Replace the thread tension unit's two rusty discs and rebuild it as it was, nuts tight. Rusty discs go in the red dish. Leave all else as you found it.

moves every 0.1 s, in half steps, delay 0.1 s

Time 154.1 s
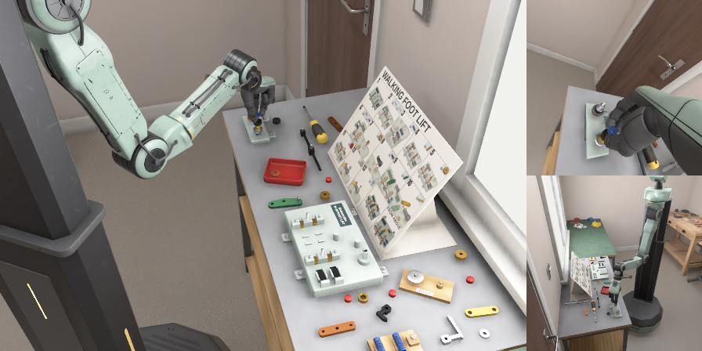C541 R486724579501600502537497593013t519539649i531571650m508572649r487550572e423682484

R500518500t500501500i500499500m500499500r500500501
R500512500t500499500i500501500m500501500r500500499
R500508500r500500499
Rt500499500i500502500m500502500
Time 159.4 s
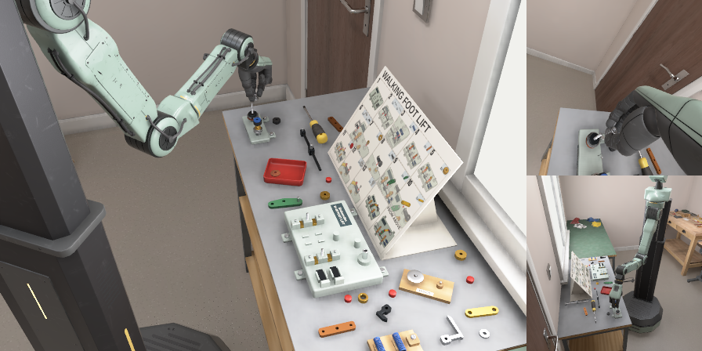C541 R488716597501600503537497593011t520541648i530570650m508571650r487550573e431677497

R598504481
R597512478
R585516482
R555532487
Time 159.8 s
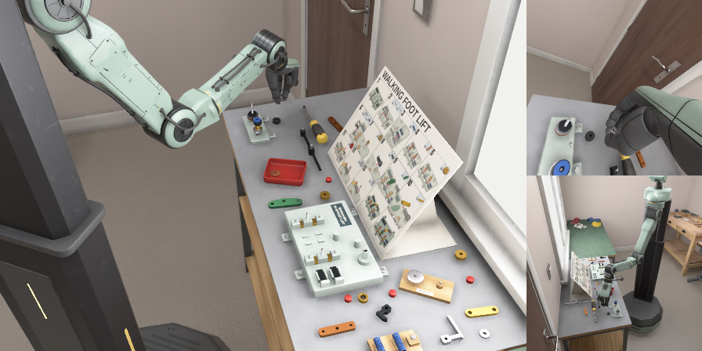C541 R508718592500600502536498593011t520541648i530570650m508571650r487550572e442672500

R526550495
R507562498
R500562500
R498560499
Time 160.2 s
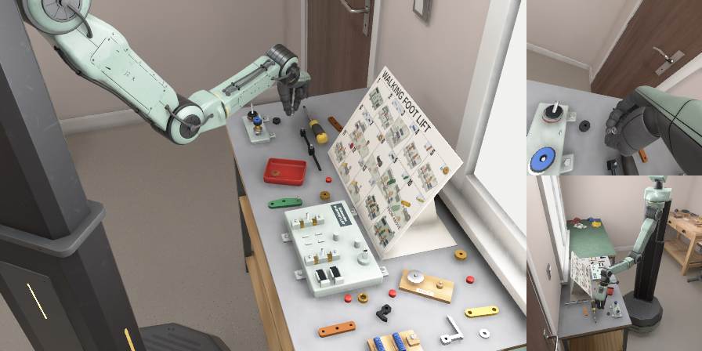C541 R512731592501600502537498593011t520541648i530570650m508571650r487550572e444671500

R498556499t500503499m500498499
R498540499t500501500i500499500m500499500
R498526499t500499500i500501500m500501500
hold
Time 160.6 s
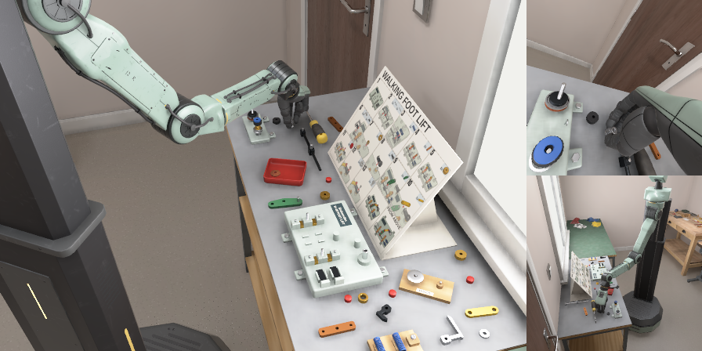C541 R512740591501600502537497593012t520540649i531570650m508571650r487550572e444671501

R500502500t500499500i500501500m500501500
R500500500t500499500i500502500m500502500
Rt500497500i500503500m500503500
Rt500494500i500507500m500506500r500499502
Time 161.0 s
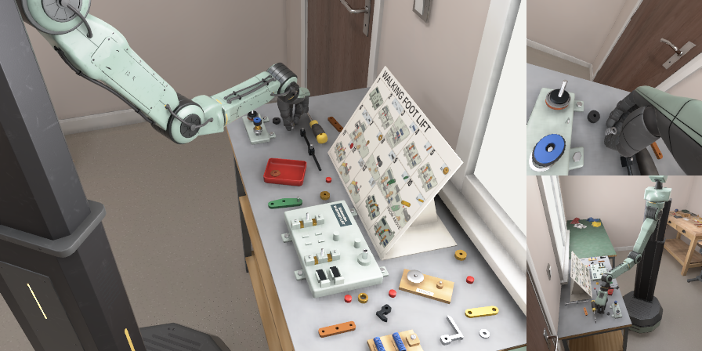C541 R512741591501600503537497593015t519539649i531572650m508574650r487550572e444671501

R500496500t500496500r500499505
R500482500m500503500r500499506
R500464500r500500505
R500450500r500500503
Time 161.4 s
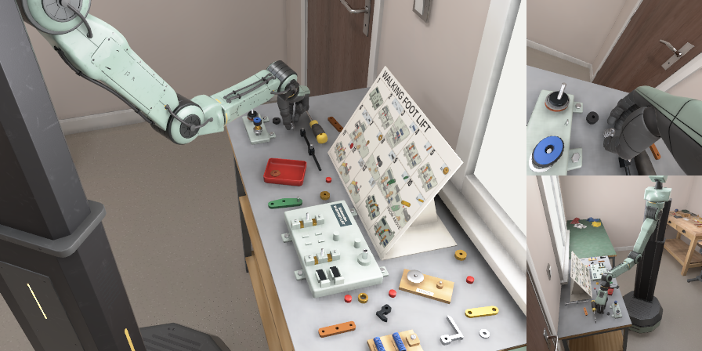C541 R512737591501600503537497593024t519535649i531578650m508578650r487548577e443672500

R499440502r500500502
R499436502
R496438500t500498500i500501500m500501500
R477450504t500495500i500505500m500505500
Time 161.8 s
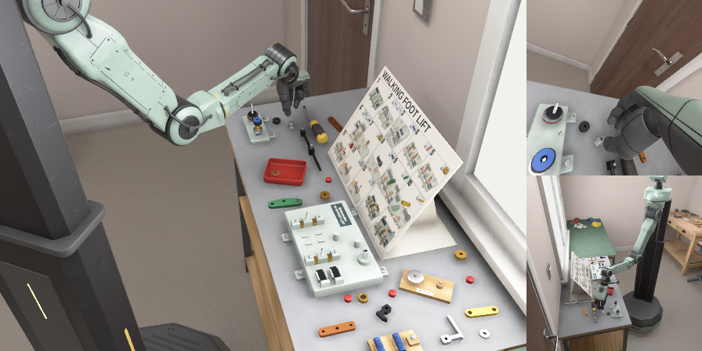C541 R511723592501600503537497593025t519534649i531578650m508578650r487548579e443672500

R453464509t500491500i500508500m500508500
R428482514m500507500
R408496520
R404502520
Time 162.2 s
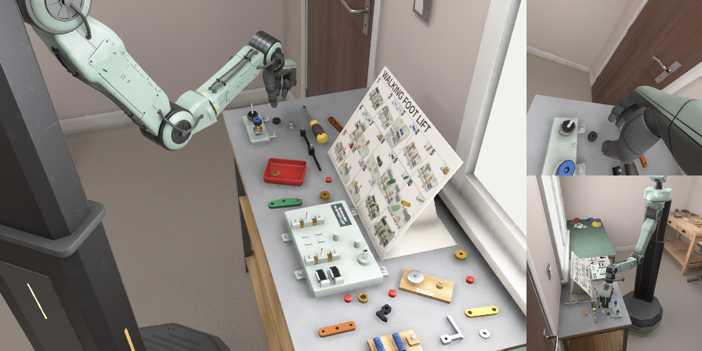C541 R497718595501600503537497593041t519526649i531586650m508586650r487548579e435675498

R411506519
R439526512
R467546506
R488546504
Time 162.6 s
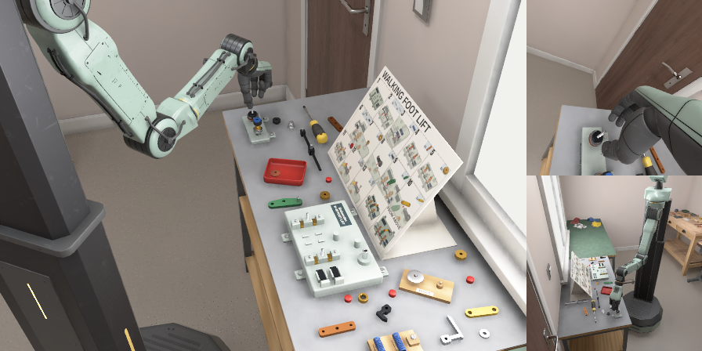C541 R483723598501600502537497593042t519526649i531586650m508587650r487548579e428678496

R498536499
R501520498
hold
hold
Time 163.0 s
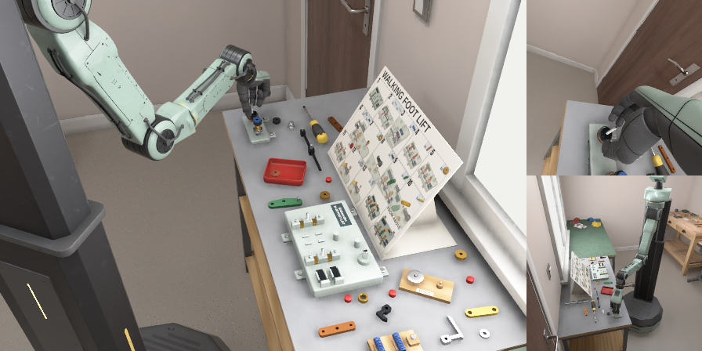C541 R482729597501600502537497593042t519526649i531586650m508587650r487548579e427678495

hold
hold
R499514504500498500500
R499528504t500503500i500497500m500498500
R499532502t500504500
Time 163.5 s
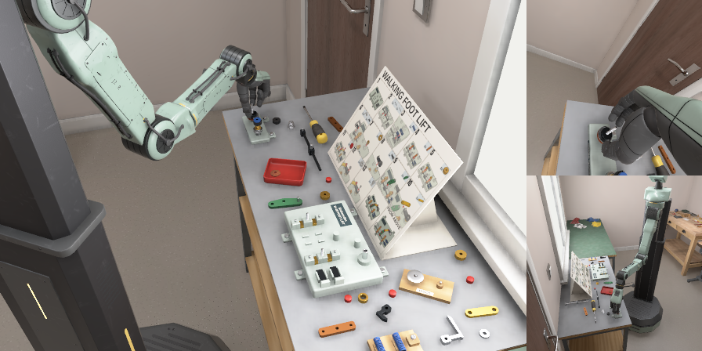C541 R482731598501600502536497593042t519526649i531586650m508587650r487548579e428678495

R499528502t501506499i500497499m500497499r500500497
R498516499t500501500i500499500m500499500r500500501
Rm500499500r500500501
R500500500
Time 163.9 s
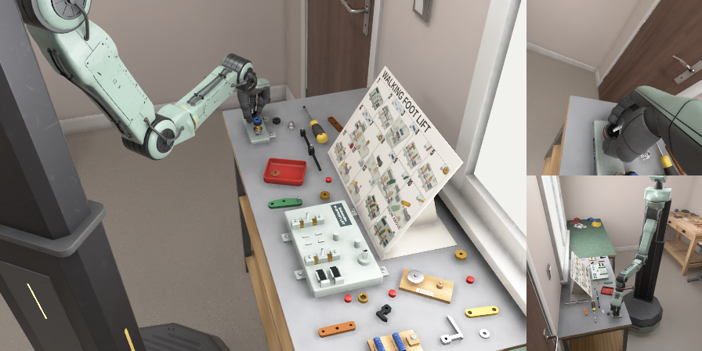C541 R482735598501600502536497593035t520530648i531583650m508584650r487548579e427678495

Rt500500501i500498500m500499500
Rt500504500i500495500m500495500
Rt500505500i500494500
Rt500506500i500494500m500495500
Rt500503499i500498499m500500499
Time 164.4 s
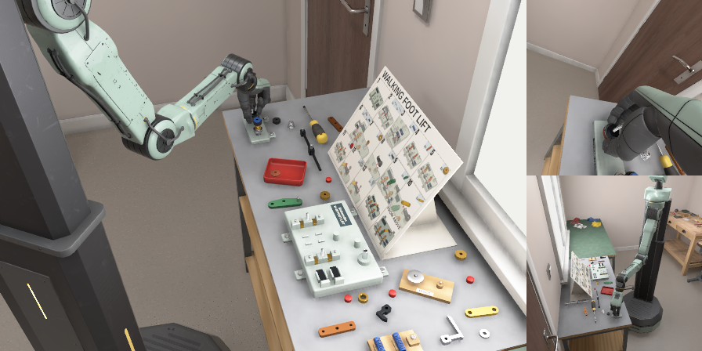C541 R482735598501600503536497593030t519531649i531579650m508580650r487548580e427678495

Rt501506498i500498499m500498499r500500497
Rr500500496
Rt501507499i499497500
Ri499496499m500497499r500500496
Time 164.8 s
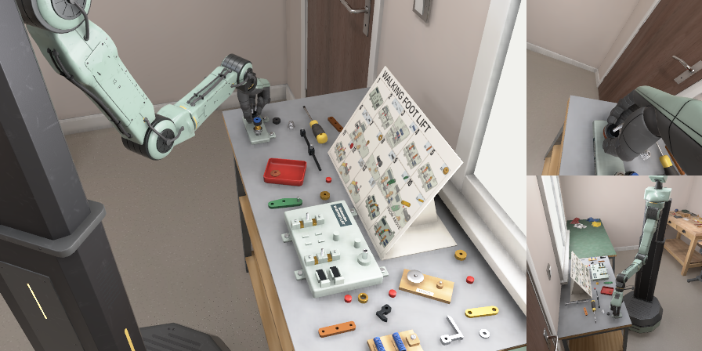C541 R482735598501600502536497593029t519532648i531579650m508581650r487548577e427678495

hold
hold
Rr500501498
R500496500
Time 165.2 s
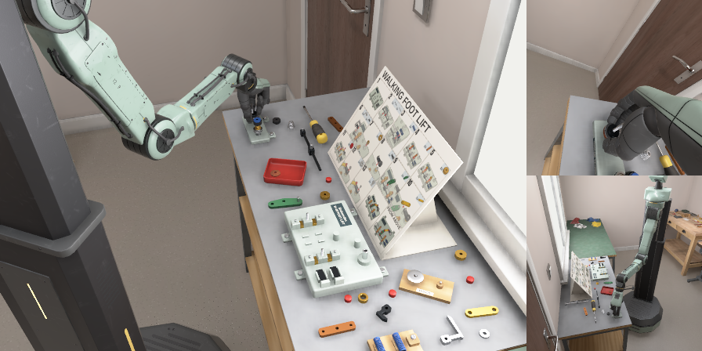C541 R482735598501600502536497593029t519532649i531579650m508580650r487548573e427678495

R500484500
R500468500
R500452500
R500442500
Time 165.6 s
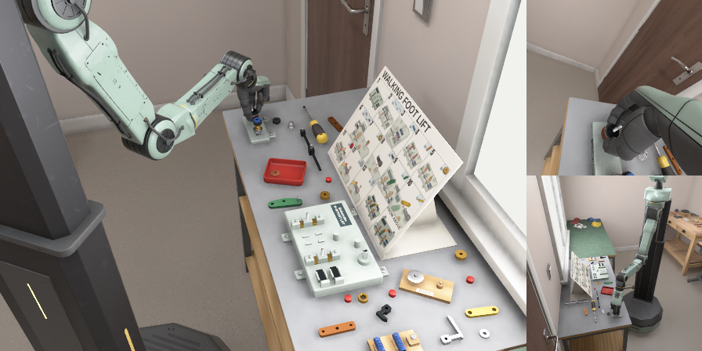C541 R482731598501600503536497593029t519531649i531579650m508580650r487549572e427678495

R500438500
R503442499
R515452500
R535466499
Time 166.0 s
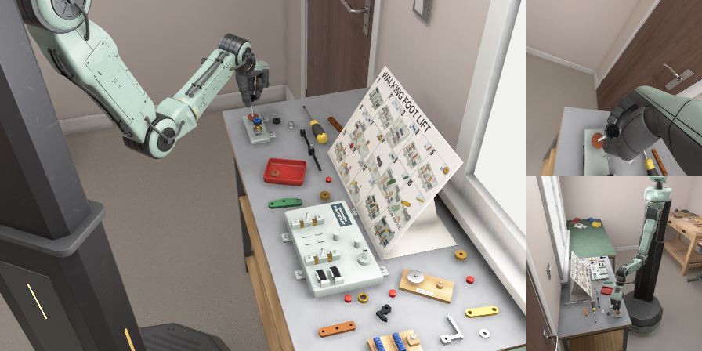C541 R483718598501600503536497593029t519531649i531579650m508580650r487549572e429677497

R561492498
R576516498
R567534499
R546546499
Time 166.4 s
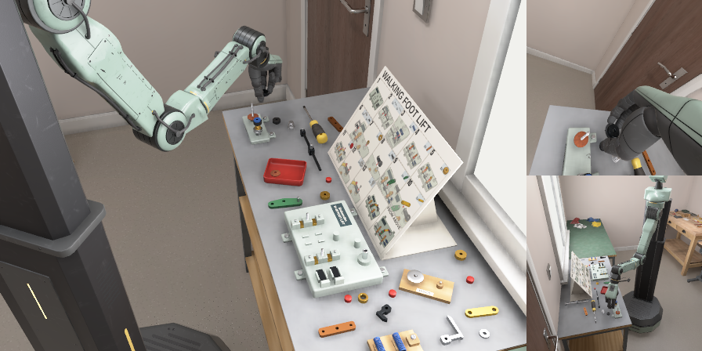C541 R496718598501600502536498593029t519531649i531579650m508580650r487549572e437674501

R520554497
R505556498
R498548499
R498534499
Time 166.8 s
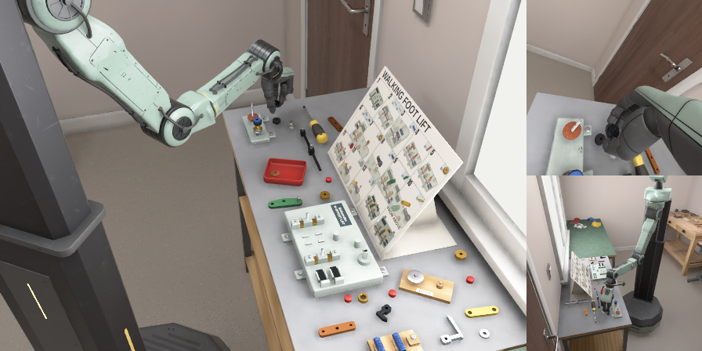C541 R500729597501600502536498593029t519531649i531579650m508580650r487549572e438673501

R500518500
hold
hold
hold
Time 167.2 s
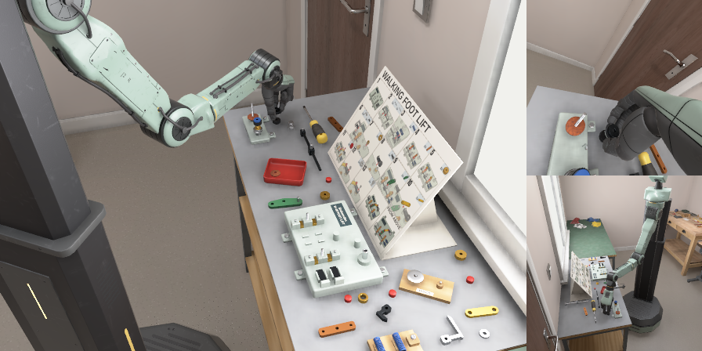C541 R500733597501600503536497593029t519531649i531579650m508580650r487549572e438674501

hold
R499510502
R499520502
R502524501
R502522501t501505499i500498500m500498500r500501499
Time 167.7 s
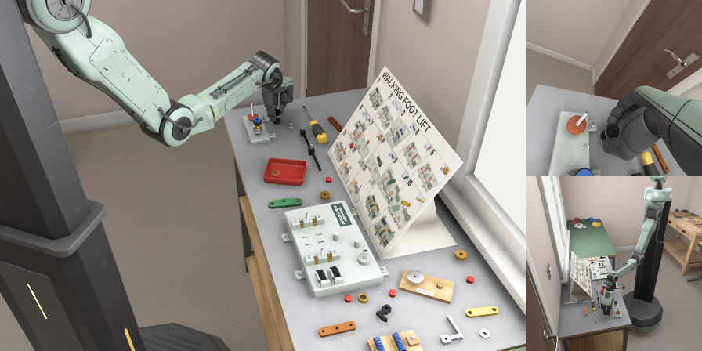C541 R500736598501600502536497593029t519531649i531579650m508580650r487549572e438673501

R500518500t500502500i500499500m500499500r500500499
R500512500t500499500i500501500m500501500r500499500
Rr500499501
R500500500t500499500i500501500m500501500
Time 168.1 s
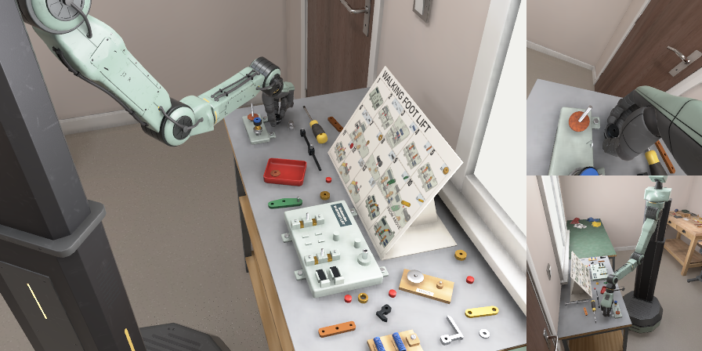C541 R500739598501600502536497593031t519530649i531580650m508581650r487549572e438673501

Rt500499500i500501500m500501500
Rt500497500i500503500m500503500
Rt500495500i500506500m500506500r500500502
R500496500m500504500r500500505
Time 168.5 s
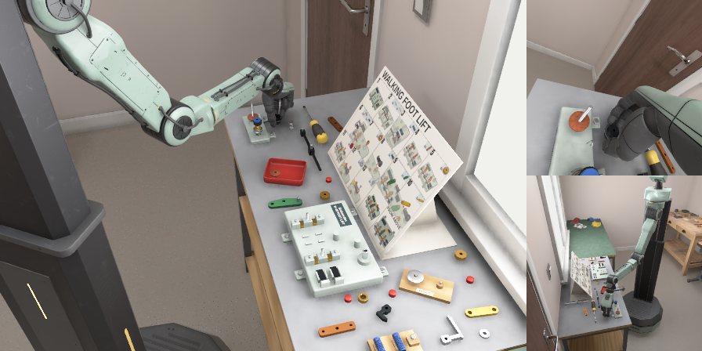C541 R500739598501600503536497593035t519528649i531582650m508583650r487549572e438673501

R500480500t500498500r500499506
R500462500
R500448500r500500503
R498440499
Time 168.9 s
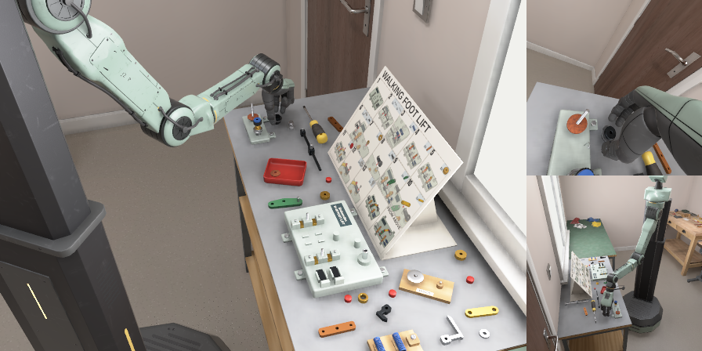C541 R501733598501600503536497593042t519525649i531587650m508587650r487548578e438673501

R497436501
R489440500
R463458501
R435478500
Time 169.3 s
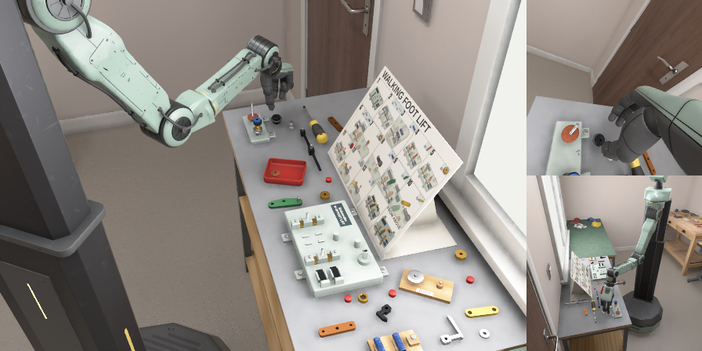C541 R499720598501600503536497593042t519525649i531587650m508587650r487549580e436674500

R420498501
R425516500
R454540501
R485556500
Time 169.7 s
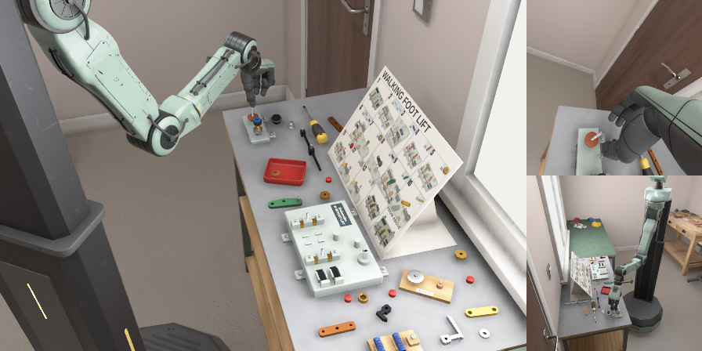C541 R483721598502600503536497593042t519525649i531587650m508587650r487549580e428678496

R498552499
R500536500
R500518500
hold
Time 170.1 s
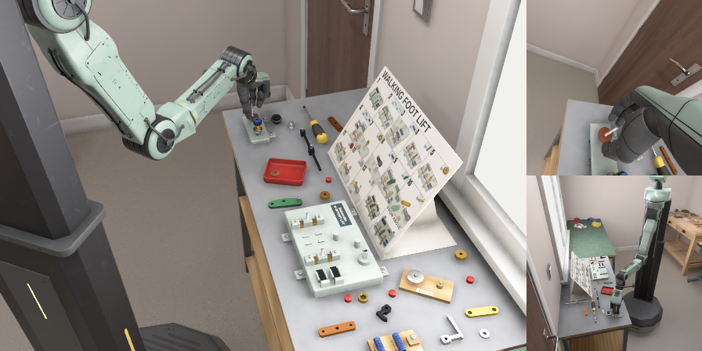C541 R482731598501600502536498593042t519525649i531587650m508587650r487549580e427678495

hold
hold
hold
hold
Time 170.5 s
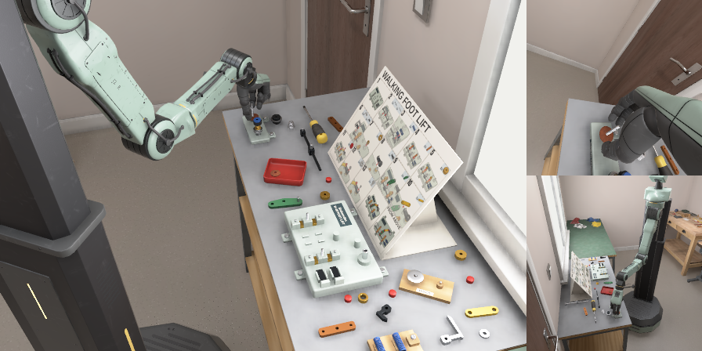C541 R482731598501600502536497593042t519525649i531587650m508587650r487549580e427678495

R498502499
R497512501500502500500
R497524501t500503500i500497500m500498500
R499526502t501504499
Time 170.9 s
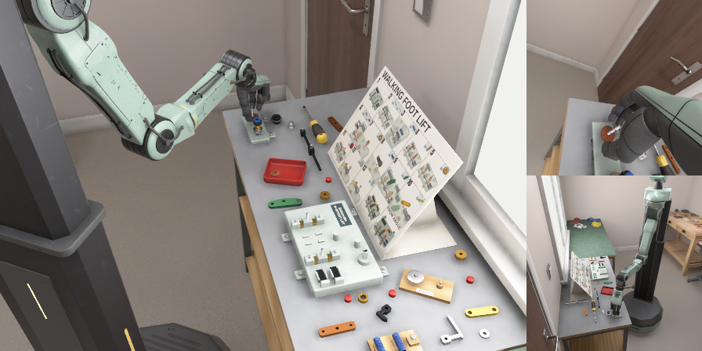C541 R482734598501600502537497593041t519526649i531586650m508586650r487549580e427678495

R500524500t501507499i499496499m500497499r500500497
R500512500t500501500i500499500m500499500r500499500
Rm500499500r500500501
R500500500
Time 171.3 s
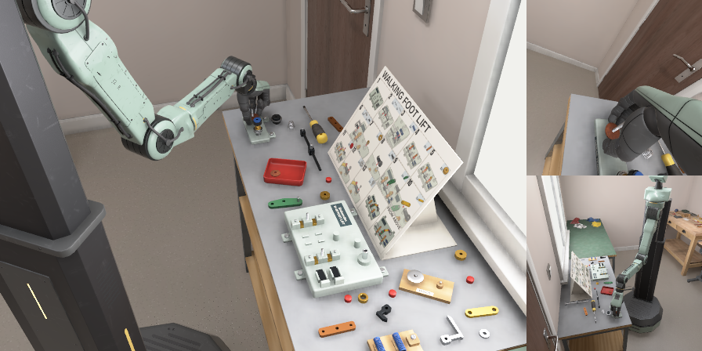C541 R482737598501600502537497593036t520529649i531584650m508584650r487548580e427678495

Rt500501500i500498500m500499500
Rt500505500i500494500m500495500
Ri500494500
Rt500505500i500494500m500495500
Rt500503499i500498499m500499499
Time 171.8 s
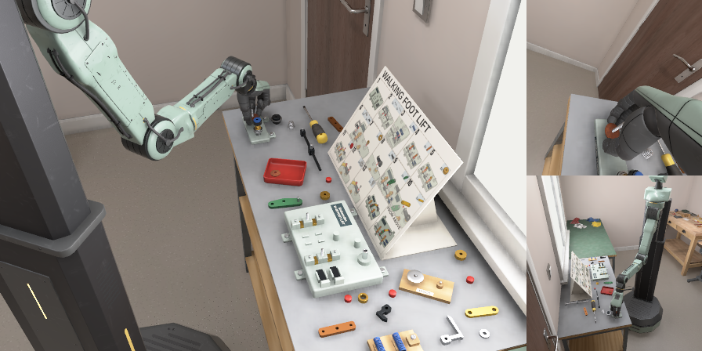C541 R482737598501600502537497593030t520531649i531579651m508581650r487549580e427678495

Rt500506499i499497499m500498499r500500497
Rt500506498r500500496
hold
Rr500500496
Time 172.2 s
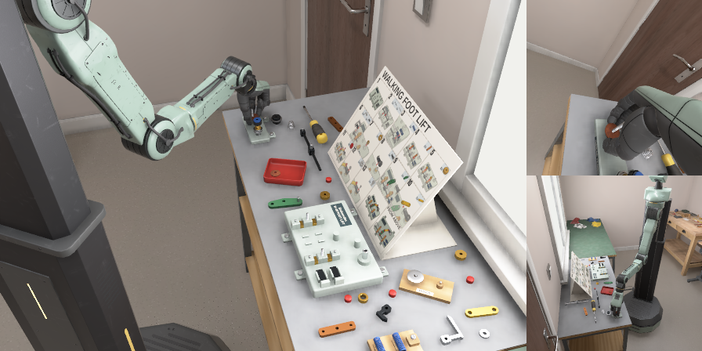C541 R482737598501600502537497593029t519532649i531579650m508581650r487549576e427678495

hold
Rt501505499r500500497
R500496500r500501497
R500480500
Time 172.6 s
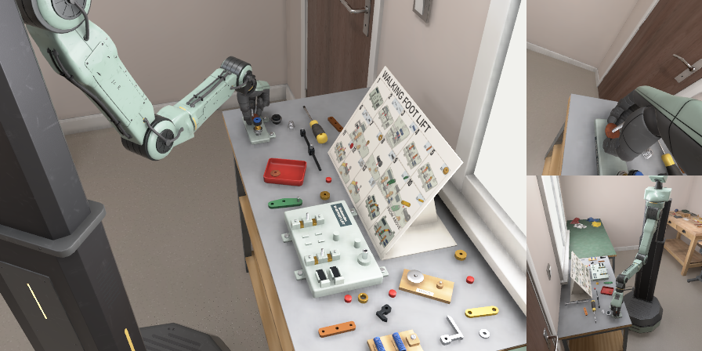C541 R482737598501600502537497593029t519532648i531579650m508581650r487549573e427678495

R500462500
R500448500
R500440500
R500434500
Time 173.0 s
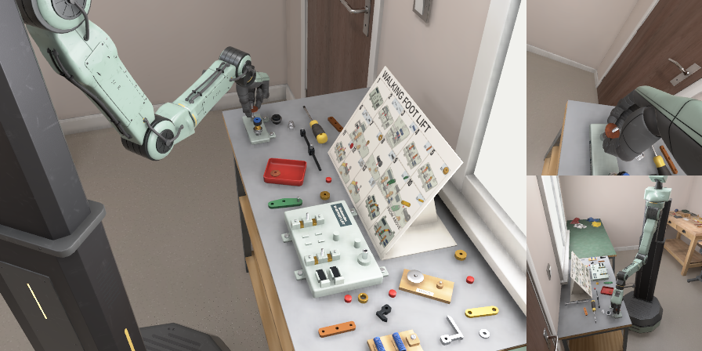C541 R482726598501600503537497593029t520532648i531579650m508581650r487550571e427678495

R501434496
R505440487
R510448474500498500500
R516464455500484500500
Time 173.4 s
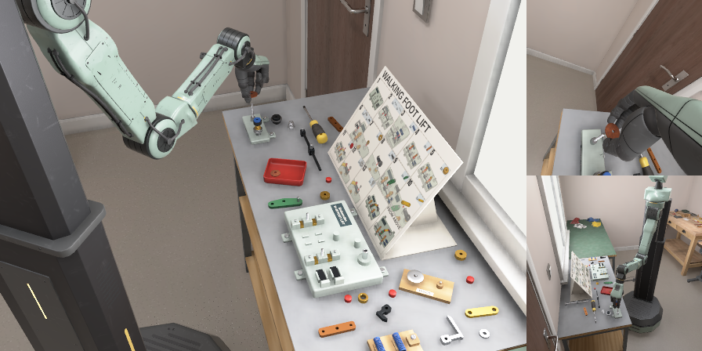C541 R483713595502600503536497593029t520532648i531579650m508581650r487550571e428678495

R522480438497470501500
R532494420497464501500
R535504406499464502500
R537508401499464502500
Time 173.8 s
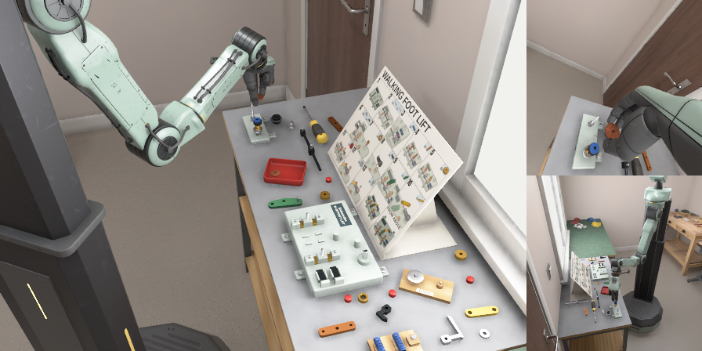C541 R489711578501600503512497599029t520532648i531579650m508581650r487550571e431679488

R537506401500462500500
R537506401500462500500
R537508401497464501500
R537508401497464501500
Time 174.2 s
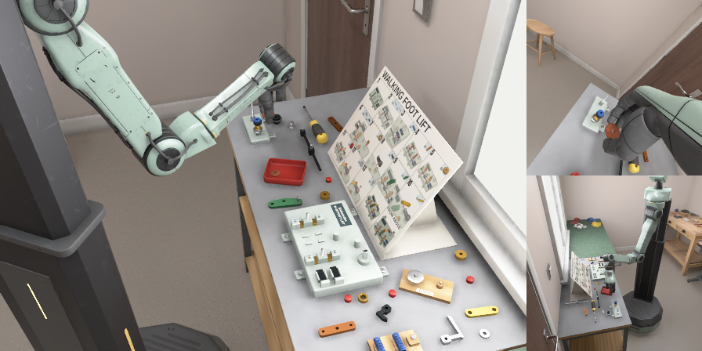C541 R496712557500600503485497599029t520532648i531579650m508581650r487550571e436679482

R536508404497462501500
R531508416497460501500
R527512431497462501500
R522528444497476501500
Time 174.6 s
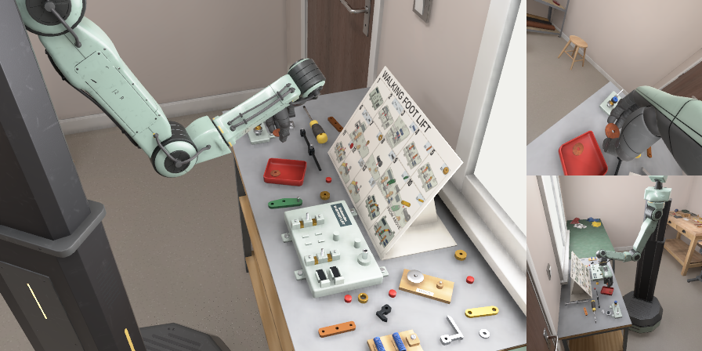C541 R503714538499600503457497590029t520532648i531579650m508581650r487550571e444677480

R518546455
R508558473t500504499
R503562488
R501554496
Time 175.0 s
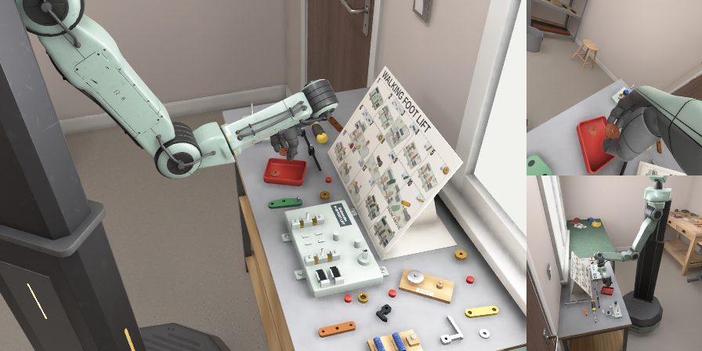C541 R505725532498600503454497589029t519532648i531579650m508581650r487550571e444677478

R500538500
R500518500
Ri500498499
R500500500t501504500r500500501
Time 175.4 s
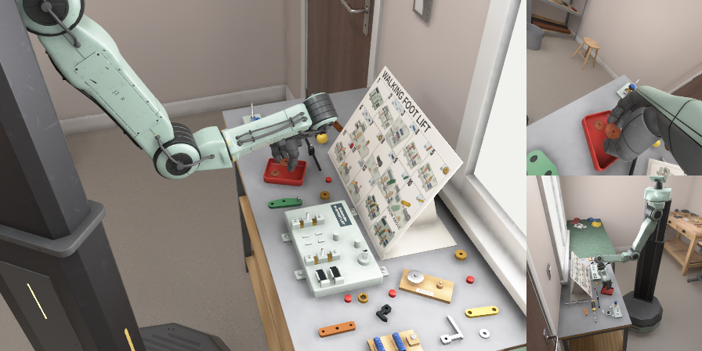C541 R506731531499600502454497589029t519531648i531579650m508581650r487550571e444677477

hold
hold
Rr500500501
hold
hold
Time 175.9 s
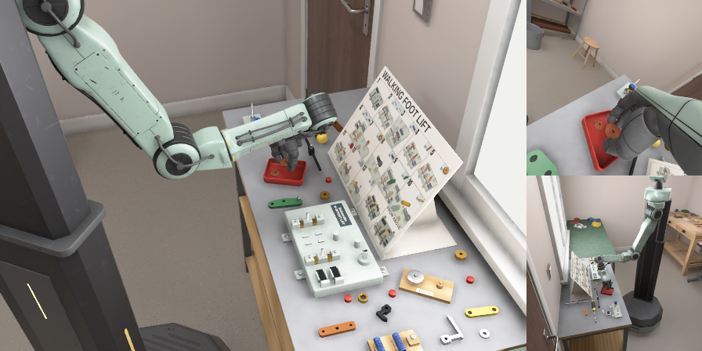C541 R506731531499600502454497589030t520531649i531579650m508581650r487550573e444677477

R499516502
R499532502t500503499m500499499
R500536500t500501500i500499500m500499500
R500530500t500499500i500501500m500501500
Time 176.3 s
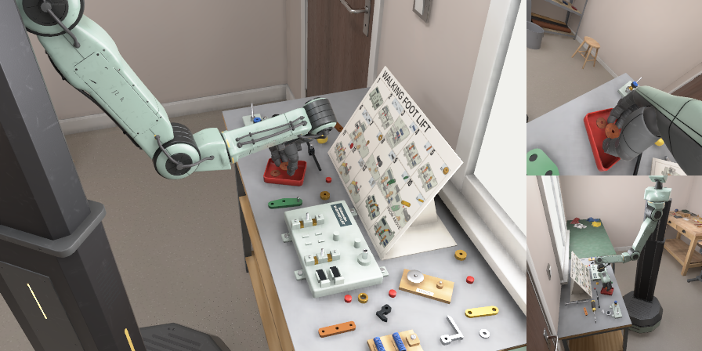C541 R506736532498600502454497589030t520531649i531579650m508581650r487550573e444677478

R500518500
Rt500499500i500501500m500501500
Rt500499500i500502500m500502500
Rt500497500i500504500m500503500r500500501
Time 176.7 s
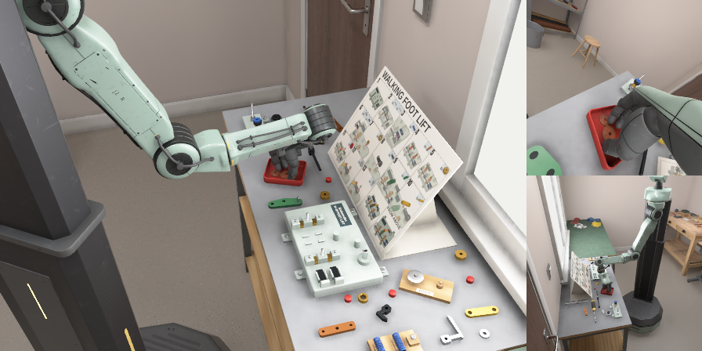C541 R506739532499600502454497589033t519530649i531581650m508582650r487550573e444677478

Rt500498500m500502500r500499504
Rr500499505
R500488500r500499505
R500468500
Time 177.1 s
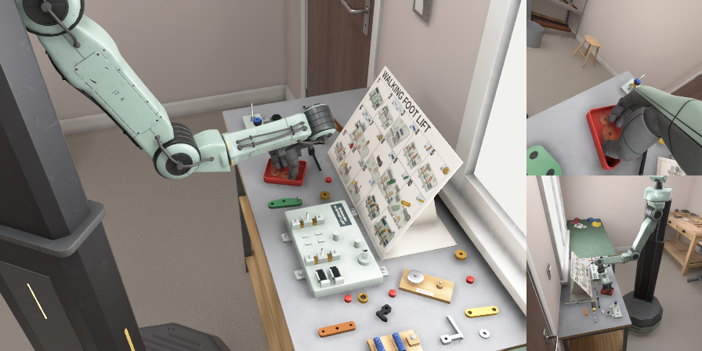C541 R506738532499600502454497589037t519528649i531584650m508584650r487549578e444677478

R500452500r500500502
R500440500
R501434498
R501434496
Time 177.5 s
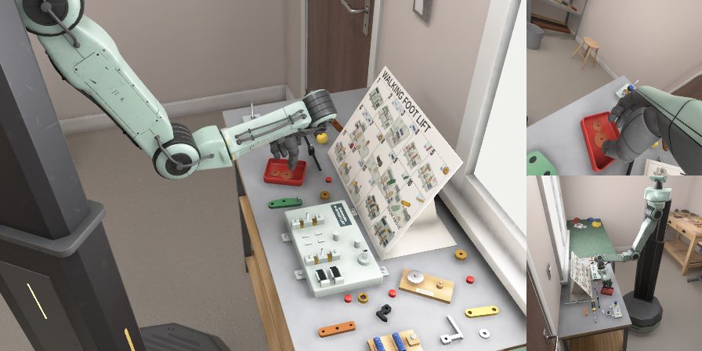C541 R506725531499600502454498589037t519528649i531584650m508584650r487549580e444677478

R502440484
R505450465t500501500
R509466444500510500500t500498500i500503500m500502500
R513482423500526500500
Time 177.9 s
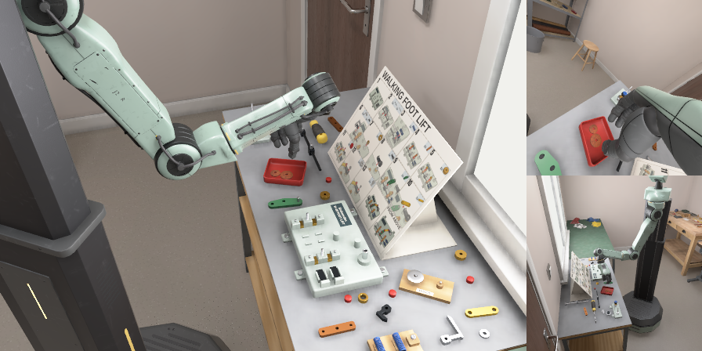C541 R507714524500600503457498590038t519528649i531585650m508585650r487549580e445677475

R514496409499532502500
R516500399499530502500
R518500395500528500500
R517502393498528499500
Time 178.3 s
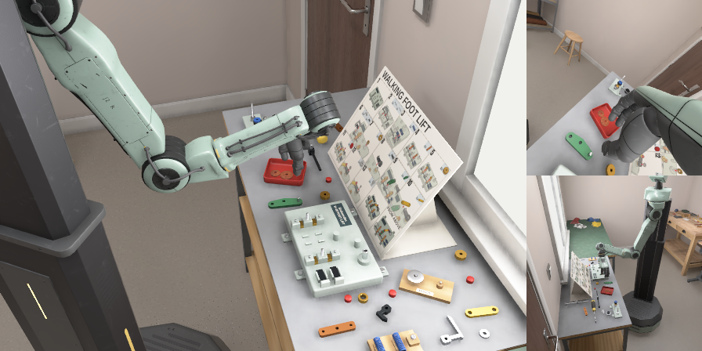C541 R510713503500600504479496598042t519526649i531587650m508586650r487549580e440680467

R517502393497528501500
R517502393497528501500
R519502393498528499500
R519500393498528499500
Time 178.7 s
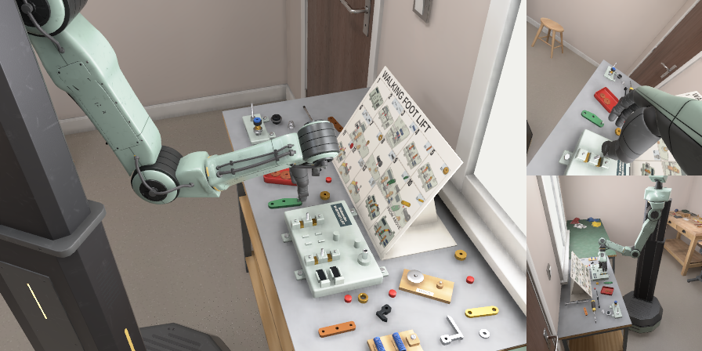C541 R514713479500600504500496600042t519526649i531587650m508586650r487549580e437680460

R520500394497532501500
R524502396497536501500
R536502398498538499500
R551500404498536499500
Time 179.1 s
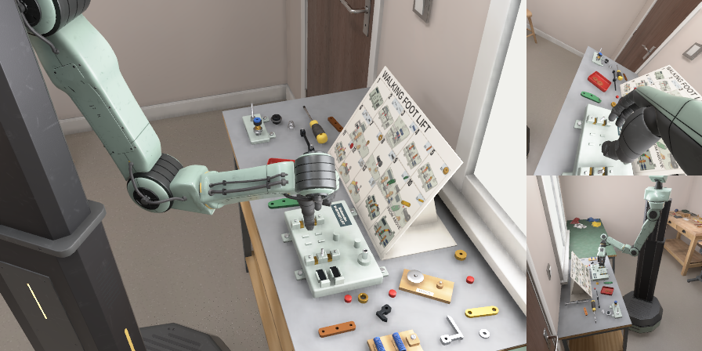C541 R519713457501600504526496596042t519526649i531587650m508586650r487549580e439679453

R567500417498532499500
R581500431498526499500
R593500449498520499500
R605500464496518499500
